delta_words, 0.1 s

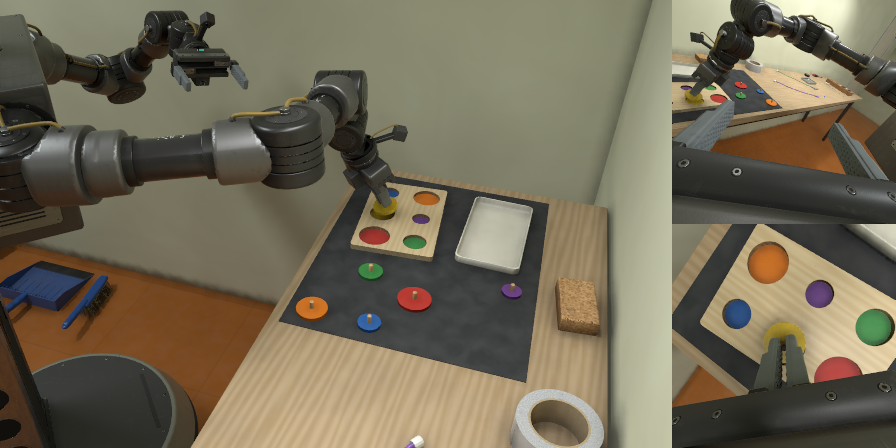R 102 731 1109, 38 90 22, 50 0 -87, 7. L -240 546 1250, 45 10 -89, -87 -16 -46, 110. Camera 778, 0 58 81, 100 -1 0

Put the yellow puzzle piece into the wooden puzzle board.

R left 3 down 5 near 1 tipaway 0 close 7 L right 0
